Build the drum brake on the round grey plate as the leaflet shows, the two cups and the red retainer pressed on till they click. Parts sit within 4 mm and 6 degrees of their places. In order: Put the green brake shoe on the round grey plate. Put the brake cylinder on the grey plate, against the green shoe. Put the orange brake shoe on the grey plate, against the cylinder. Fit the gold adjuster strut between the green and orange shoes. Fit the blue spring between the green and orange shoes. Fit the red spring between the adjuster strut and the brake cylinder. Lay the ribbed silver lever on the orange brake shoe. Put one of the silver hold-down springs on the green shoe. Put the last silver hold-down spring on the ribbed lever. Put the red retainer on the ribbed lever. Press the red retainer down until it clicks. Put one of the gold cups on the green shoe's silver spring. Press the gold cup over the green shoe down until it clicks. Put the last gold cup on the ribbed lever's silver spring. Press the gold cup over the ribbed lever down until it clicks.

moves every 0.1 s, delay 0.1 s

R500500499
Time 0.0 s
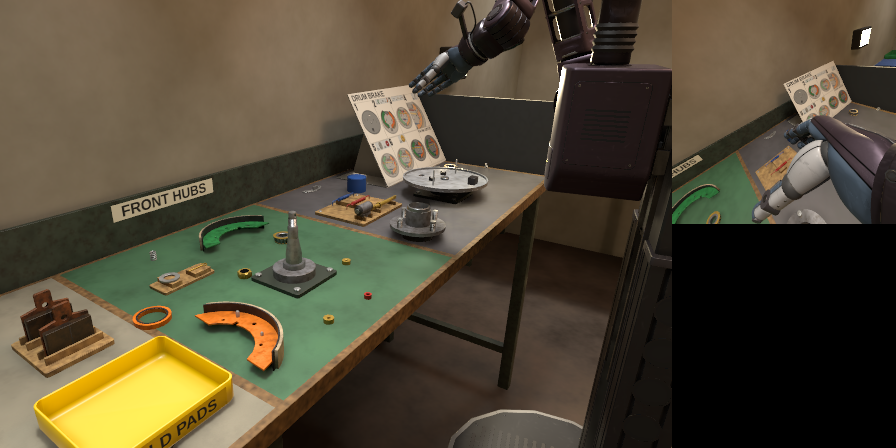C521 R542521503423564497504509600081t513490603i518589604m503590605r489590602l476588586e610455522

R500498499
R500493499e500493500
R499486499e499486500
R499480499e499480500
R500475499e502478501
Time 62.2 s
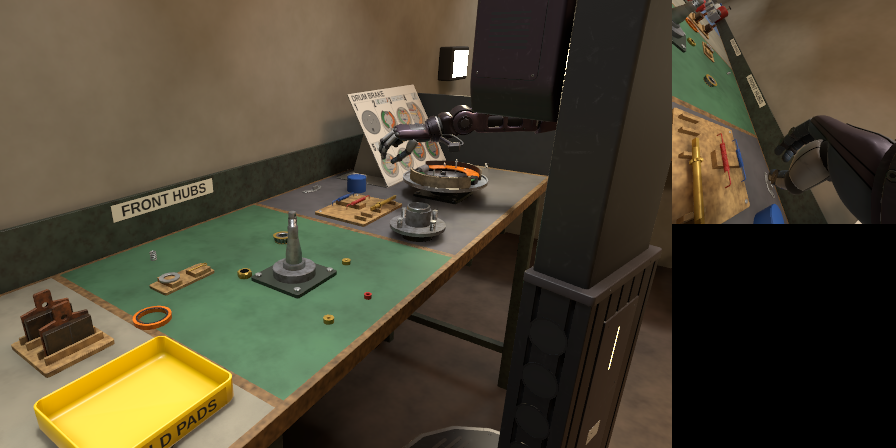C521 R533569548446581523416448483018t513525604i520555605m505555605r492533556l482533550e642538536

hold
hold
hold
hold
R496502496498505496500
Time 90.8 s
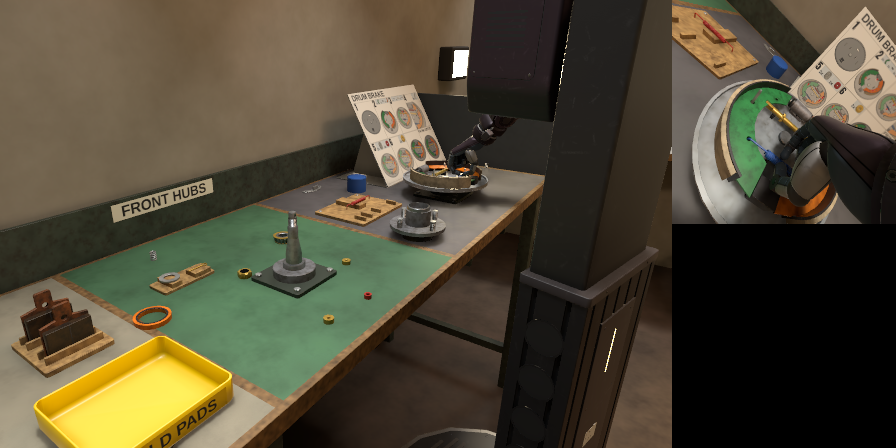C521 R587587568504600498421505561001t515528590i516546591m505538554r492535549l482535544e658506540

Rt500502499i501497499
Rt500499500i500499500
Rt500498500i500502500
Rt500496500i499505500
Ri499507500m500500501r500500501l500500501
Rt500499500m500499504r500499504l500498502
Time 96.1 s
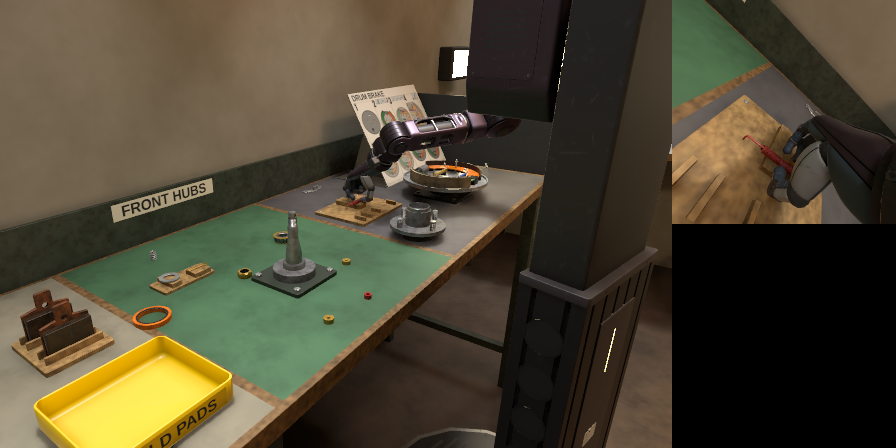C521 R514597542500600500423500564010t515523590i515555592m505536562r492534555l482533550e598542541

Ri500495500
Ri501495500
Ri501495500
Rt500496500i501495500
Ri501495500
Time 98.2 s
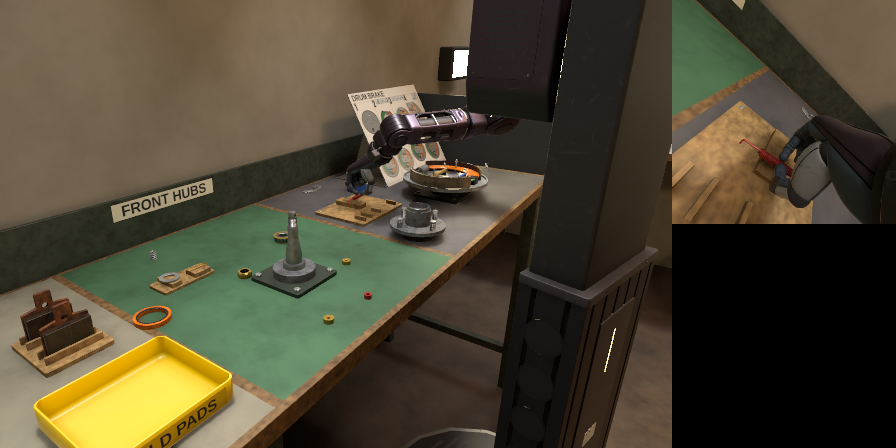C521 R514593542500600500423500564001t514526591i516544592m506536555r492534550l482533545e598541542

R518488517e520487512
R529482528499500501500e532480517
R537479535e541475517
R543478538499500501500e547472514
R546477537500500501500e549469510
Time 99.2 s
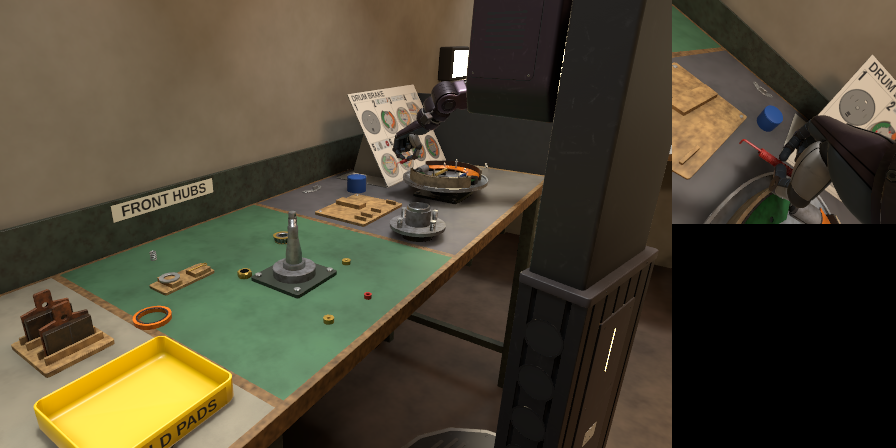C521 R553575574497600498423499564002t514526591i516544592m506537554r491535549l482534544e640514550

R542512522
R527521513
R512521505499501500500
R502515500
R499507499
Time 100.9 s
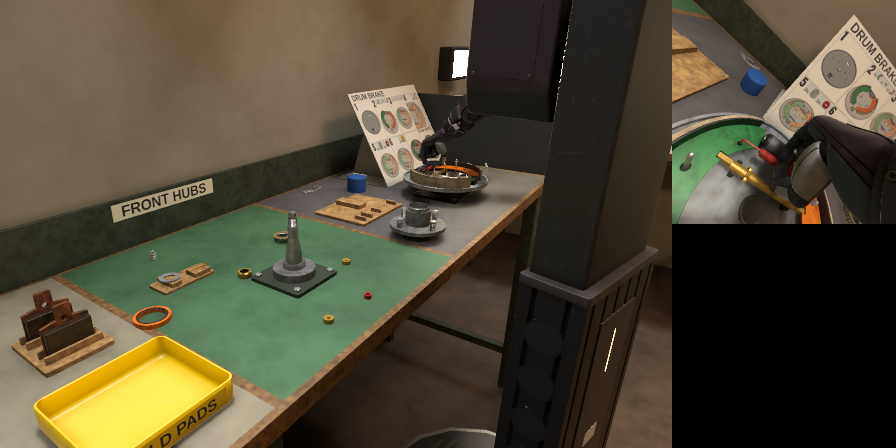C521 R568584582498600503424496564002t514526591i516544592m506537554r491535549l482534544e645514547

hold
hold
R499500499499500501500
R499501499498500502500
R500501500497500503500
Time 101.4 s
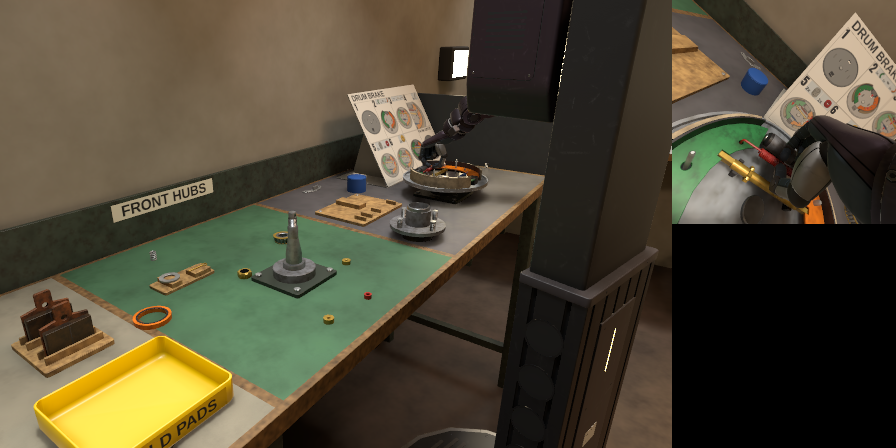C521 R568585582497600502424496564002t514526591i516544592m506537554r491535549l482534544e645514547

R501502500500500506500
R501503499505500509500
R501503498507500511500
R501503497507500511500
R500502498505500507500
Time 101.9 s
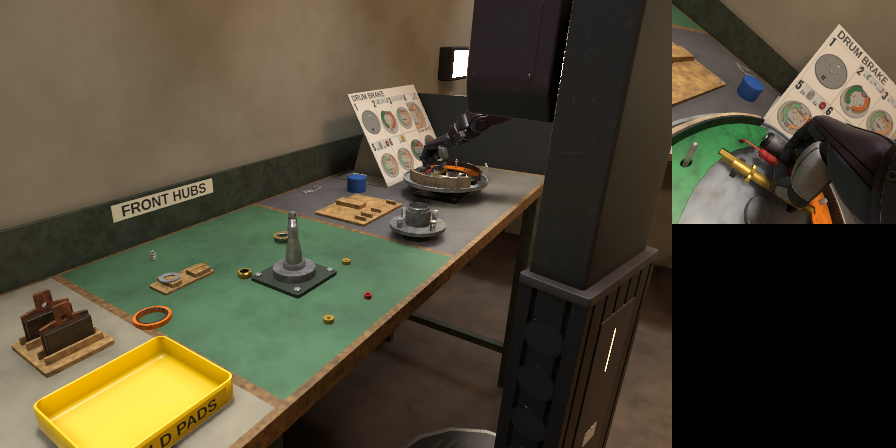C521 R568587582482598508425481564002t514526591i516544592m506537554r491535549l482534544e649517543

hold
hold
hold
hold
Rt500503499i500497498
Rt500499500i500499500
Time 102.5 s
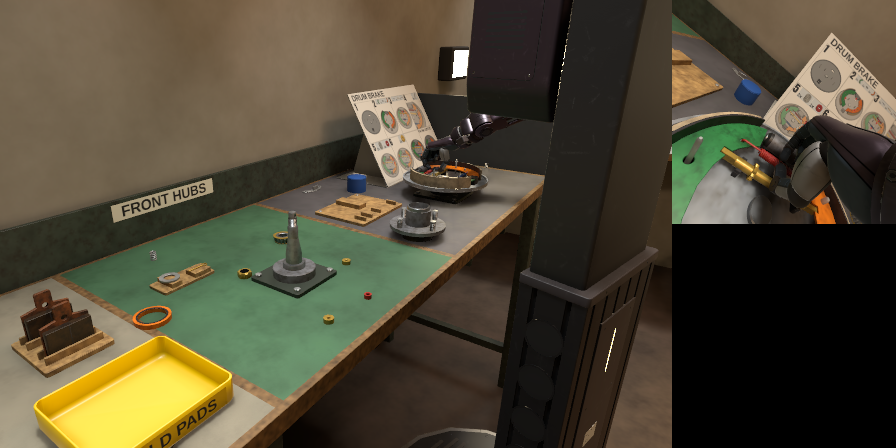C521 R568587582479597510426478563002t514526591i516544592m506537554r491535549l482534544e649518542

Rt500498500i500502500
Rt500496500i499505500
hold
hold
Ri500502500
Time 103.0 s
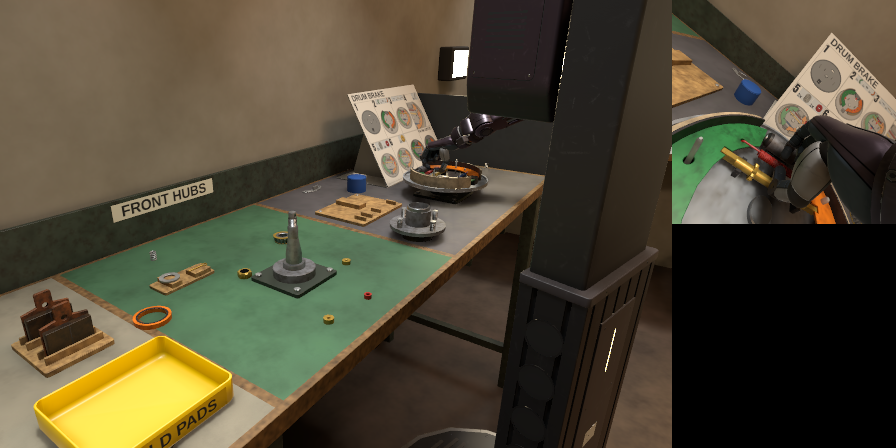C521 R568587582479597510426478563007t514523590i515548592m506537554r491535549l482534544e649518542

Ri500502500
hold
Rt500498500
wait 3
R500494500
R500486499
R499479499t500503500i499503500m500499502r500500502l500500501
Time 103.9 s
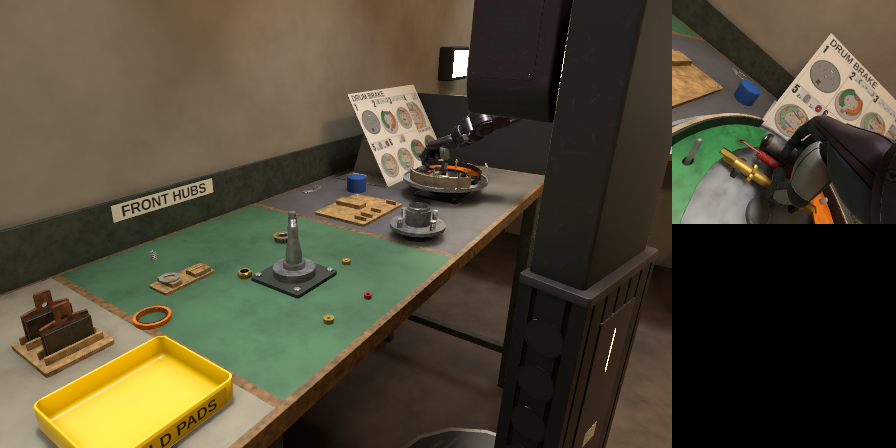C521 R568584582480597510426478563010t514521590i515550592m506537554r491535549l482534544e650516543

R499476499t500504500i499502500m500499505r500498503l500500503
R499478499t501504500m500500505r500499505l500499502
R499481500m500500505l500500501
R499488499t500502500r500501503l500500501
Rr500500502
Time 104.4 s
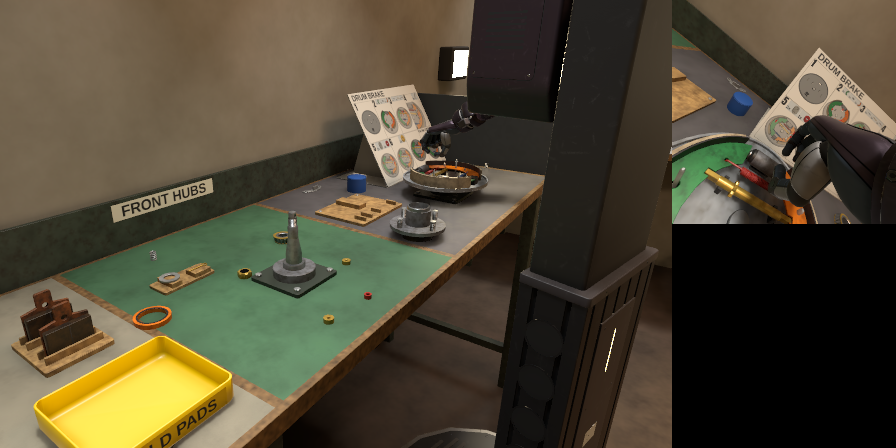C521 R568574582480597510426478563006t515526590i515552592m506536561r491534554l481534546e652510543

Rm500500502l500500502
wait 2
Rt500499501i500501501
Rt500494506i498508508
Rt500480514i498522513l501500501
Rt501469512i499531510
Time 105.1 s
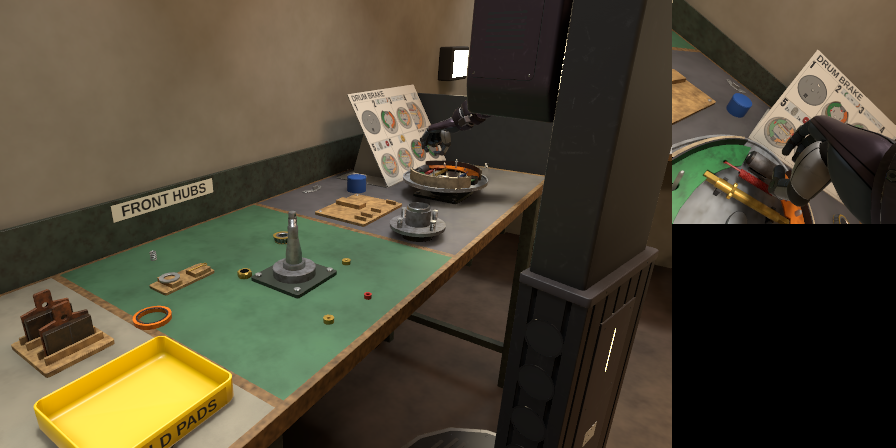C521 R568574582479597510426478563011t514523594i513558598m506536563r491533555l481534548e652510543

Rt500471506i500526503
Rt498482500i500515499l500499501
Rt498491499
hold
hold
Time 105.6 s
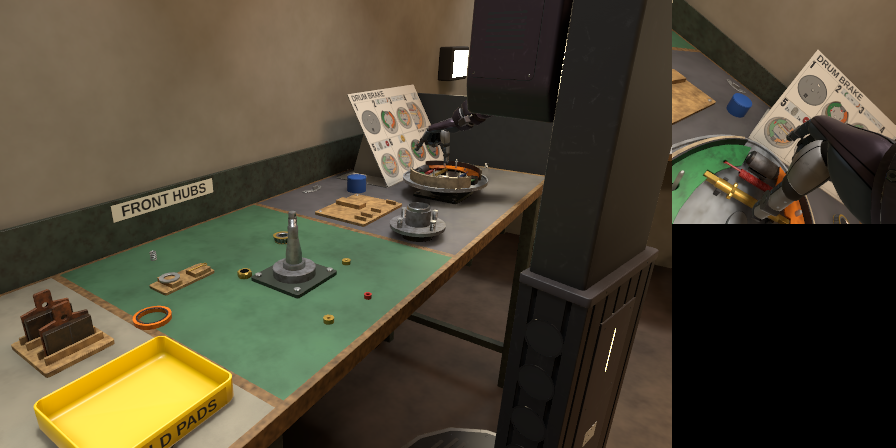C521 R568574582479597510426478563060t513490603i512588604m506536563r491533555l482533550e652510543

hold
R499497502506502505500t499512501i500488501
R498494505513503510500t499516501
R497489507519505514500t500515500i500488500
R495485509523506517500t500512500i500490500e508527481
R495482511526507518500t500514500i500488500
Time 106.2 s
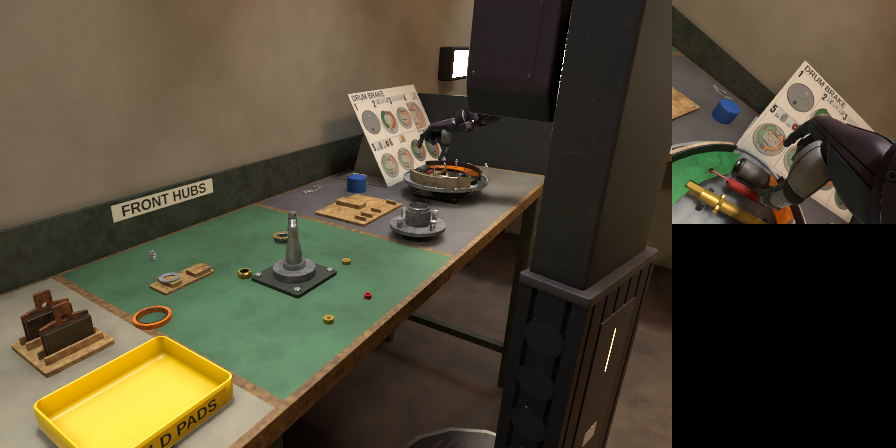C521 R567571585467590530434456560037t512505604i512574605m506536563r491533555l482533550e655517538

R494481512527507519500t500514500i500488500
R496485510524507516500t500511500i500488500
R498492507520506512500t500509500i500488500e491542472
R498497504513504507500t500508500i500494500e492527482
R498499501t500503500i500495500
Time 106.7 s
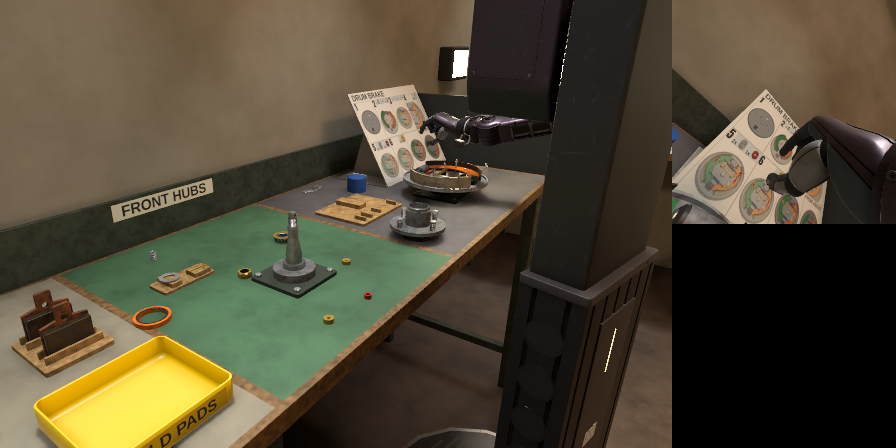C521 R565564591452560564456420541011t512522604i512556606m506536563r491533555l482533550e653537525

Rt500503500
Rt501502499i501494499m500500499
Rt500501500i500499500
Rt500501500m499500500 B500499502
B502498510
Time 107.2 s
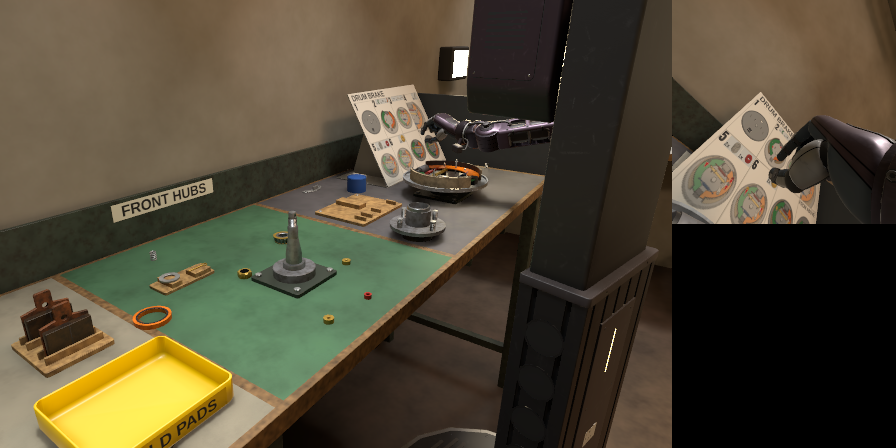C521 R565563592451558566457419540005t513526604i513551605m506536562r491533555l482533550e653538525

B504496524
B507494540
B509492553
B511490563
B512489570
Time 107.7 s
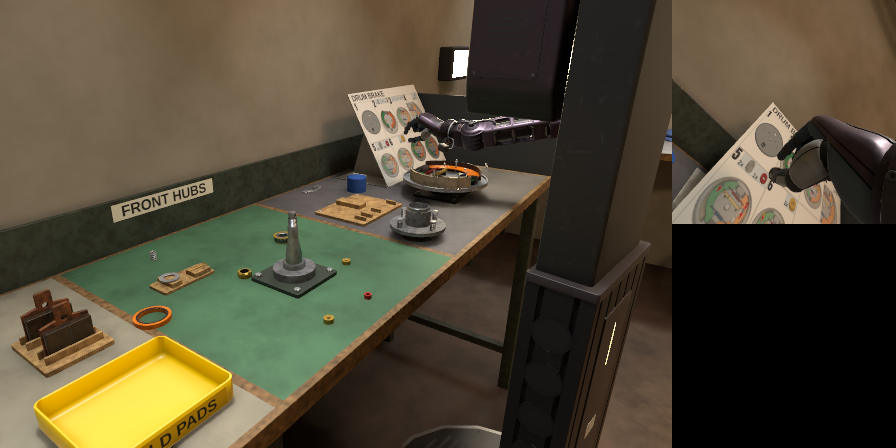C521 R550563592445558560453419535005t513527604i513552606m505537562r491533555l482533550e644537535

B512489574
B512489574
B512489570
B511490564
B509492554
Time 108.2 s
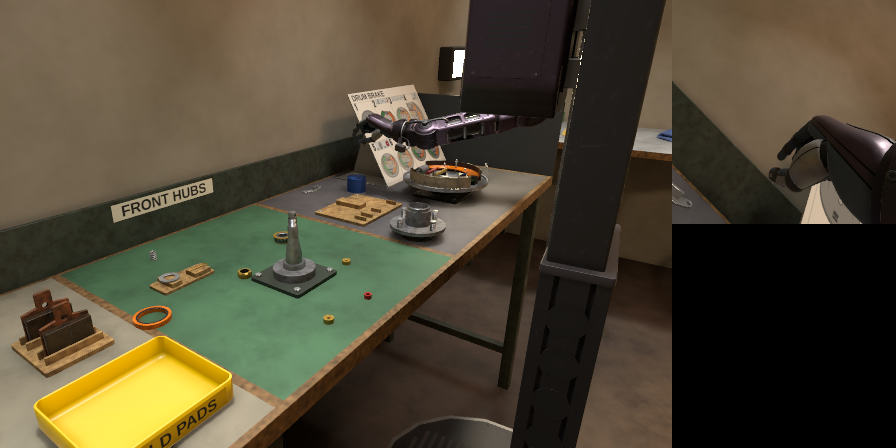C521 R509563585430558542445419520005t513527604i513552606m505537562r491533555l482533550e614538558

B507494542
B505496528
B502498513
hold
hold
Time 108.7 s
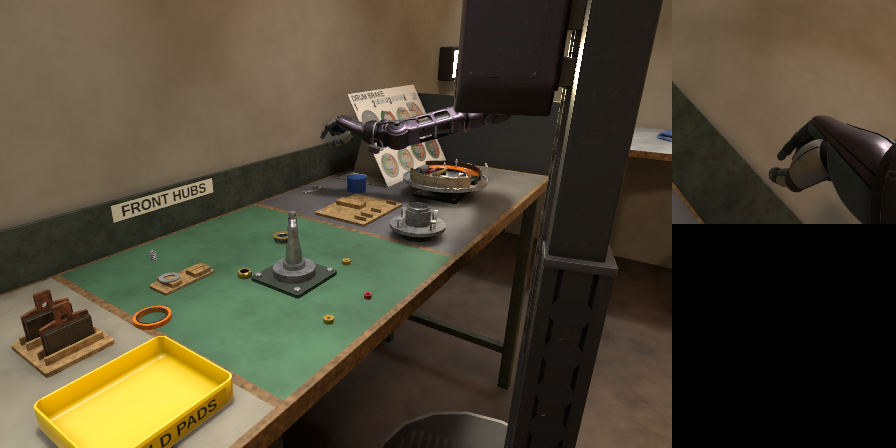C521 R493564579426558534443419514005t513527604i513552606m505537562r491533555l482533550e603538563

hold
hold
hold
R497502501497501493500
R494507502493502486500
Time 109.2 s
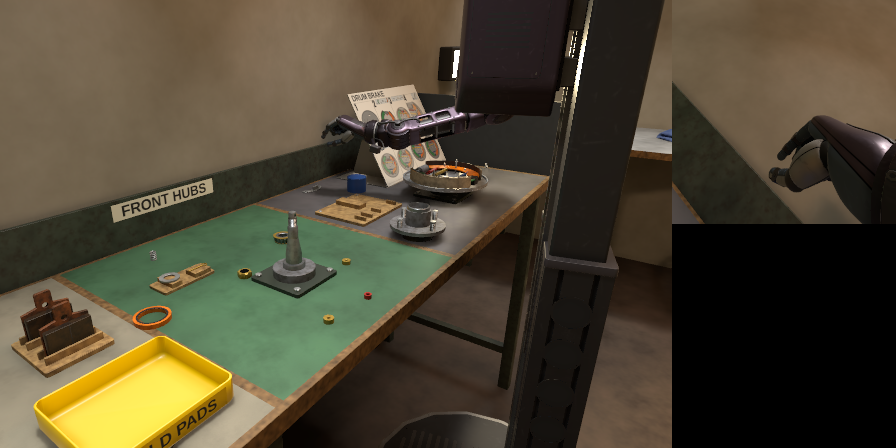C521 R494564579426558534443419514005t513527604i513552606m505537562r491533555l482533550e603537564

R489517504489503478500
R487528507487504473500
R486538510485505469500
R485542510483505468500
R485539509483504469500
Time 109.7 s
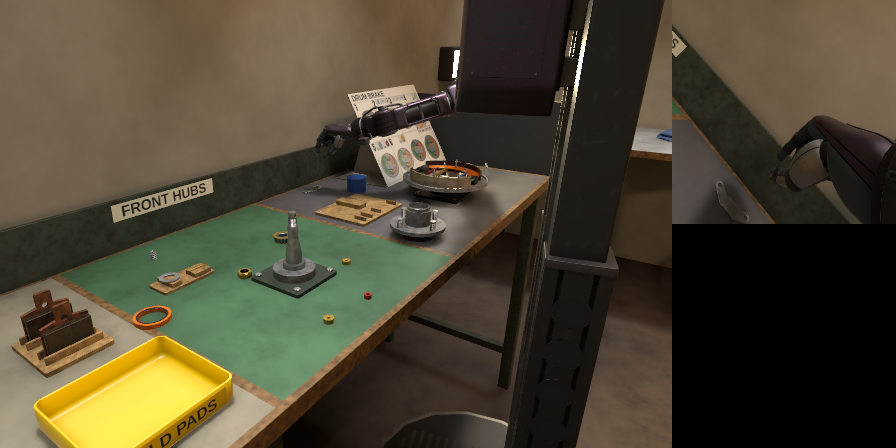C521 R489578583460589522417455533005t513527604i513552606m505537562r491533555l482533550e587527573

R487531507484504472500
R491520505488503479500
R494511502491502486500
R497505500494501492500
R499502499497501495500
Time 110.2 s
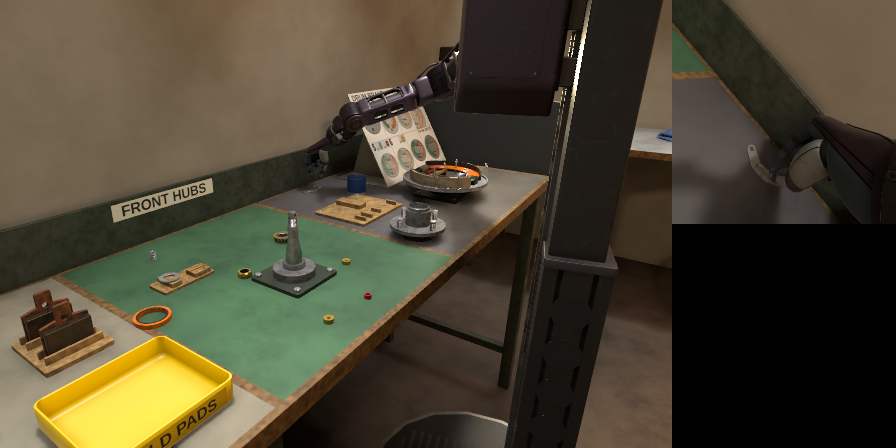C521 R485590586497600502410497543005t513527604i513552606m505537562r491533555l482533550e570524574

hold
hold
hold
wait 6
R498505497500501500500
R496511495500502500500
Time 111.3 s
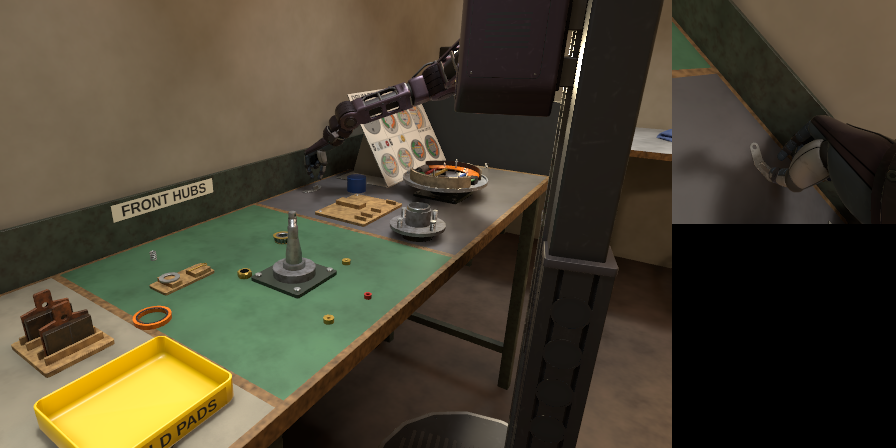C521 R485591585500600500410500544005t513527604i513552606m505537562r491533555l482533550e569524574

R496514495500502500500
R498512496
R500510498500501501500
R500509498
R500506499
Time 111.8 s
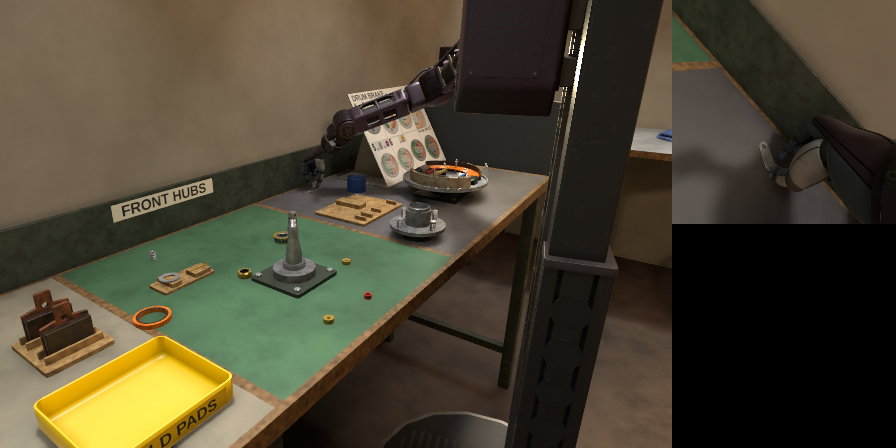C521 R483597584500600500411500546005t513527604i513552606m505537562r491533555l482533550e567528571

hold
hold
Rt500504500i501494500
hold
Rt500504500i501493499
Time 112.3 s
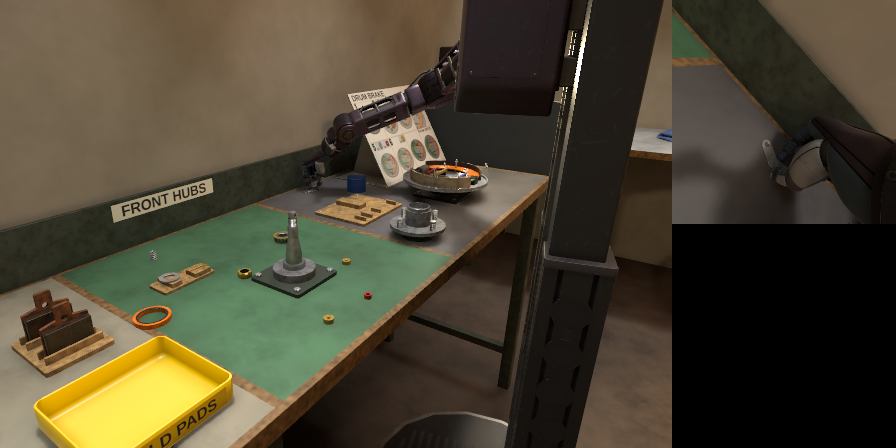C521 R483599584500600500411500546001t513529604i513548606m505536562r491533555l482533550e566528571

Rt500504500i501494499
Rt500504500i500498500
R500495499t500502499i500497499
R500492499t501505498i501494498m501500498r500501498l501500498
R500490499i501493497m501500497r500500497
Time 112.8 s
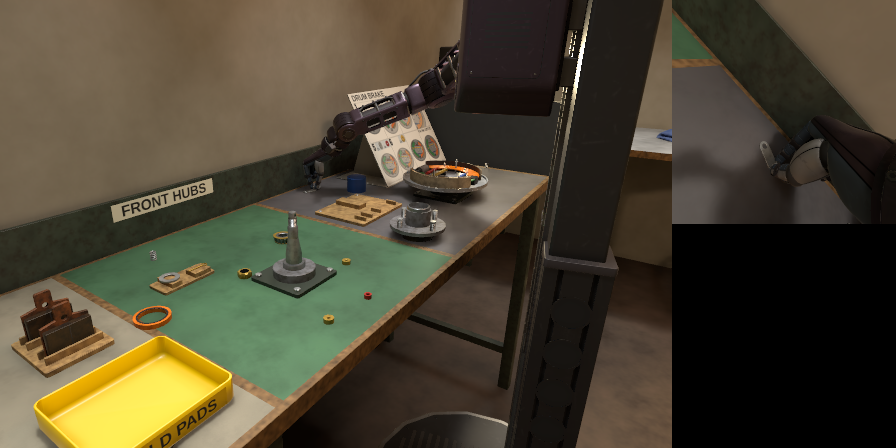C521 R483597584500600500411500546000t513531604i514545605m505537562r491534555l482533550e567528571

R501490499t500507498i501493498
R501493499m500500497r500500498l500500498
Rm500500497r500500498
Rt501506498l500500498
hold
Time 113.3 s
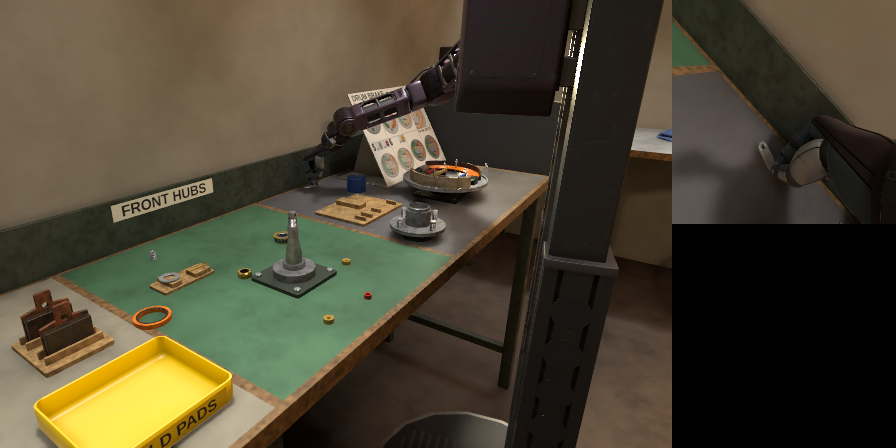C521 R483595584500600500411500546000t512532604i514544606m506537558r492533551l482533547e568527572

Rm500500498r500501499l500501499
R502493500500503503500
R506483502500507510500
R512468505500512518500e534491509
R517452507501514523500
